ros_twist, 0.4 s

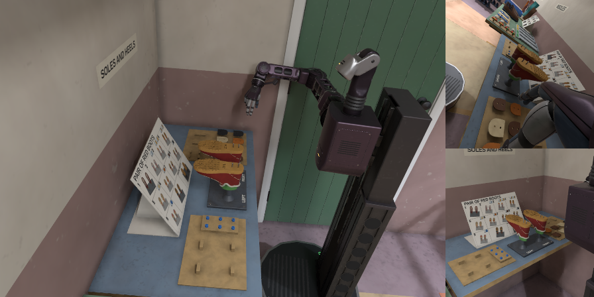R 411 -368 992, 0 0 -100, 30 95 0, 80, tips 13 -7 104, 20 85 106, 5 86 106, -8 34 55, -18 33 50. Base. Camera 350 1011 1676, 12 -82 -56, -98 -18 6

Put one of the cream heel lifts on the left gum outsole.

twist: {linear: {x: 0.035, y: 0.024, z: -0.100}, angular: {x: -0.01, y: -0.01, z: -0.63}}
gripper: {position: 0.069}
thumb: {thumb_x: 0.000, thumb_y: 0.000, thumb_z: 0.000}
index: {index_x: 0.000, index_y: 0.000, index_z: 0.000}
middle: {middle_x: 0.000, middle_y: -0.005, middle_z: 0.001}
ring: {ring_x: 0.000, ring_y: 0.000, ring_z: 0.000}
little: {little_x: 0.000, little_y: 0.000, little_z: 0.000}
cmd_vel: {linear: {x: 0.000, y: 0.000}, angular: {z: 0.000}}
